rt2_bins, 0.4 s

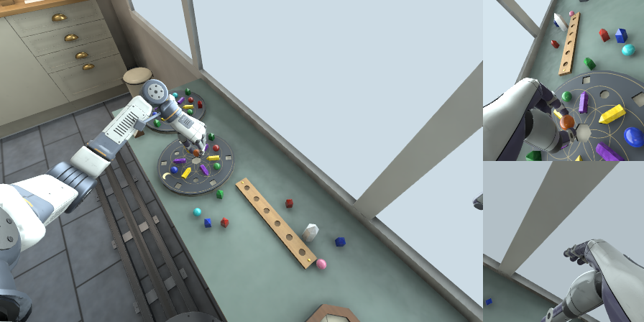R 641 -63 395, 0 0 -100, 100 0 0, 96, tips 15 -12 123, 21 106 124, 4 106 125, -13 107 122, -28 104 102. L 428 483 68, 3 -5 -100, -50 86 -6, 11, tips 15 -27 124, 16 -62 126, 6 -45 63, -10 -42 56, -22 -42 51. Camera 276 11 632, 35 49 -79, 81 -59 -1

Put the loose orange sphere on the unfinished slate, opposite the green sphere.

0 128 128 128 128 128 128 0 128 128 128 128 128 128 128 128 128 128 128 128 128 128 128 99 177 111 128 128 128 255 128 128 128 128 128 128 128 128 128 128 128 128 128 128 128
